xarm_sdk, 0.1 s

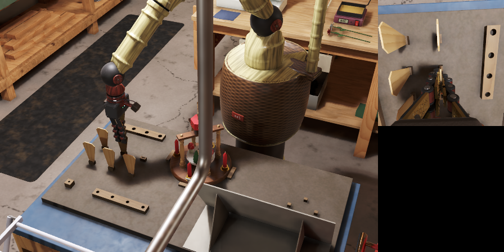R 668 -201 108, 0 0 -100, -96 -27 0, 2. Base. Camera 1538 907 1245, -59 -52 -62, -65 76 -3
arm.set_servo_cartesian([668.4, -200.8, 108.2, 180.0, -0.1, -74.1])
arm.set_gripper_position(13)
base.move(0.0, 0.0, 0.0)

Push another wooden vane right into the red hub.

arm.set_servo_cartesian([667.7, -200.5, 114.2, 179.9, -0.1, -74.1])
arm.set_gripper_position(0)
base.move(0.1, 0.2, 0.0)
